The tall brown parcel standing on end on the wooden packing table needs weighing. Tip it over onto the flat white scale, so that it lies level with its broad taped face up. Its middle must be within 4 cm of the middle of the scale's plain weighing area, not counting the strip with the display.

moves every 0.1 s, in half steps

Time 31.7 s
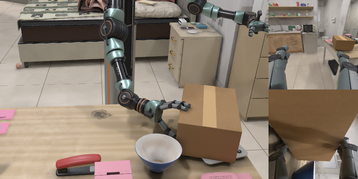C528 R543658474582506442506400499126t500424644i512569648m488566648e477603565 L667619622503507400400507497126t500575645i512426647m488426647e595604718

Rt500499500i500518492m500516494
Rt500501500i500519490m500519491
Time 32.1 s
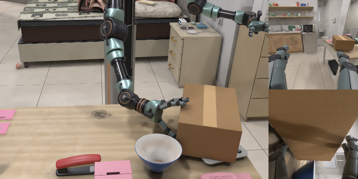C528 R543658474581506442507400499126t500424644i512593636m488588639e477603565 L667619622503507400400507497126t500575645i512426647m488426647e595604718

Ri500510493
Ri500506495m500508495
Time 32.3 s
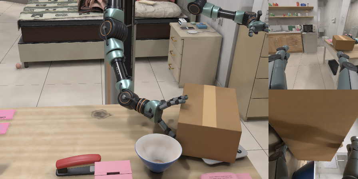C528 R543658474581506442507400499126t500424644i512599632m488596634e477603565 L667619622503507400400507497126t500575645i512426647m488426647e595604718

Ri500504497m500505496
Rm500505496
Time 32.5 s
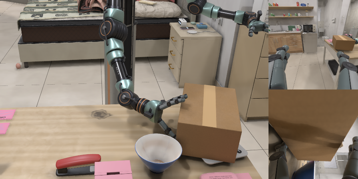C528 R543658474581506442507400499126t500424644i512602629m488599632e477603565 L667619622503507400400507497126t500575645i512426647m488426647e595604717

Rm500504497
hold
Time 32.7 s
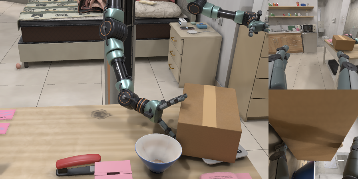C528 R543658474581506442507400499126t500424644i512603629m488602629e477603565 L667619622503507400400507497126t500575645i512426647m488426647e595604717

hold
R494496504
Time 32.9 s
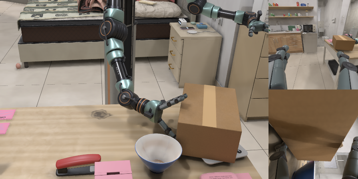C528 R543658474581506442507400499126t500424644i512603629m488603629e477603565 L667619622503507400400507497126t500575645i512426647m488426647e595604717

R488496504
R478496505
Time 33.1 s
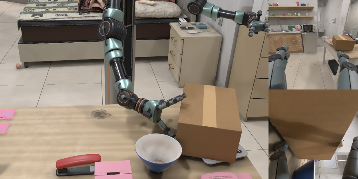C528 R542658474581506442507400499126t500424644i512603629m488603629e475603566 L667619622503507400400507497126t500575645i512426647m488426647e595604718

R472494507
R466490511
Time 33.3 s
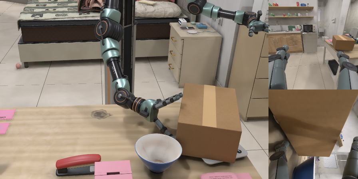C528 R538658475581506442507400499126t500424644i512603629m488603629e472604567 L667619622503507400400507497126t500575645i512426647m488426647e595604718

R464482511
R464466509i500500499m500501499
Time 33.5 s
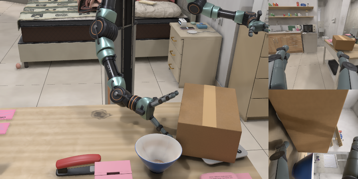C528 R534656476581507442507400498126t500424644i512603629m488603629e466604569 L667619622503507400400507497126t500575645i512426647m488426647e595604718

R466452509i500501499
R472444509
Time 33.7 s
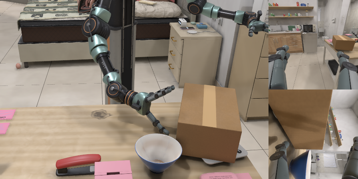C528 R531650476581507442507400498126t500424644i512603628m488603629e458603571 L667619622503507400400508497126t500575645i512426647m488426647e595604717

R478442507
R484448505
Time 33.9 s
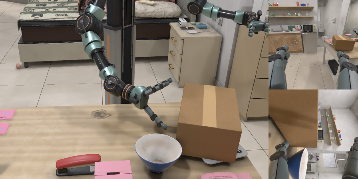C528 R529644477581507442507400498126t500424644i512604628m488602629e450601572 L667619622503507400400508497126t500575645i512426647m488426647e595604717

R488462506
R492478504
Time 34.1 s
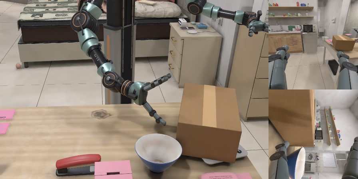C528 R528641477581507442507400498126t500424644i512604628m488602629e446599571 L667619622503507400400508497126t500575645i512426647m488426647e595604717

hold
hold
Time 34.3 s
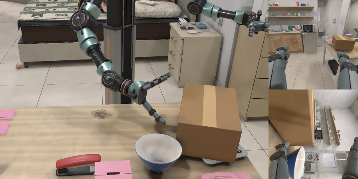C528 R528641477581507442507400498126t500424644i512604628m488602629e445598571 L667619622503507400400507497126t500575645i512426647m488426647e595604717

hold
R500498502
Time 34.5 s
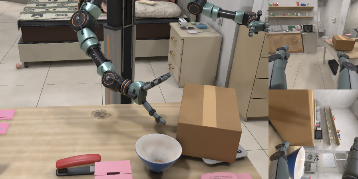C528 R528641477581507442507400498126t500424644i512604628m488602629e445598571 L667619622503507400400507497126t500575645i512426647m488426647e595604717

hold
hold
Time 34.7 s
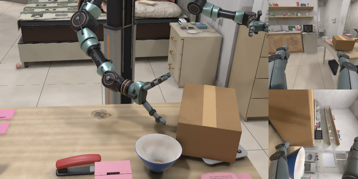C528 R528641477581506442507400499126t500424644i512604628m488602629e445598571 L667619622503507400400507497126t500575645i512426647m488426647e595604717

hold
hold
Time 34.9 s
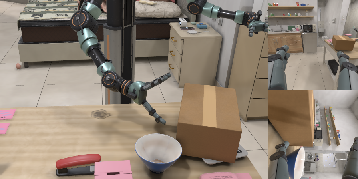C528 R528641477581506442507400499126t500424644i512604628m488602629e445598571 L667619622503507400400507497126t500575645i512426647m488426647e595604717

done
